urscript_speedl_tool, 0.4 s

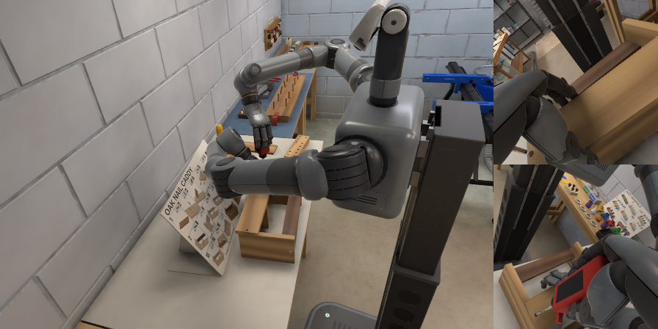R 12 600 1016, 2 100 -2, 29 -3 -96, 34, tips 5 20 122, 25 68 124, 6 74 125, -14 68 122. L -16 766 941, 0 100 -8, -95 2 31, 80, tips 17 1 123, 28 -95 125, 6 -95 125, -17 -95 121. Base. Camera 892, -5 57 82, 100 8 0

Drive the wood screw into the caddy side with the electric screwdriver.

speedl(in_tool([0.000, 0.000, 0.000, 0.00, 0.00, 0.00]), a=5) # right
rq_move(204) # right
set_thumb([0.000, 0.000, 0.000]) # right
set_index([0.000, 0.000, 0.000]) # right
set_middle([0.000, 0.000, 0.000]) # right
set_ring([0.000, 0.000, 0.000]) # right
speedl(in_tool([0.000, 0.000, 0.000, 0.00, 0.00, 0.00]), a=5) # left
rq_move(42) # left
set_thumb([0.000, 0.000, 0.000]) # left
set_index([0.000, 0.000, 0.000]) # left
set_middle([0.000, 0.000, 0.000]) # left
set_ring([0.000, 0.000, 0.000]) # left
set_base([0.000, 0.000, 0.000])
